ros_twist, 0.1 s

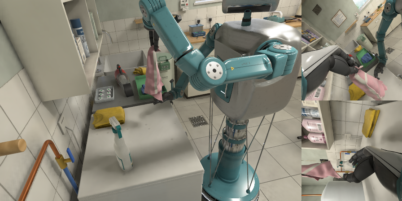R 449 -70 1001, 17 83 53, 93 4 -36, 41, tips 15 19 124, 21 75 126, 4 75 125. L 469 31 1328, 0 -21 -98, -1 98 -21, 0, tips 15 -37 126, 21 -49 125, 5 -47 125. Base. Camera 562 820 1555, -5 -84 -53, -99 12 -10

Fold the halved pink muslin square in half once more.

right_twist: {linear: {x: -0.002, y: 0.031, z: 0.018}, angular: {x: 0.07, y: -0.02, z: 0.00}}
right_gripper: {position: 0.042}
right_thumb: {thumb_x: 0.000, thumb_y: 0.000, thumb_z: 0.000}
right_index: {index_x: 0.000, index_y: 0.000, index_z: 0.000}
right_middle: {middle_x: 0.000, middle_y: 0.000, middle_z: 0.000}
left_twist: {linear: {x: 0.000, y: 0.000, z: 0.000}, angular: {x: 0.00, y: 0.00, z: 0.00}}
left_gripper: {position: 0.000}
left_thumb: {thumb_x: 0.000, thumb_y: 0.000, thumb_z: 0.000}
left_index: {index_x: 0.000, index_y: 0.000, index_z: 0.000}
left_middle: {middle_x: 0.000, middle_y: 0.000, middle_z: 0.000}
cmd_vel: {linear: {x: 0.000, y: 0.000}, angular: {z: 0.00}}
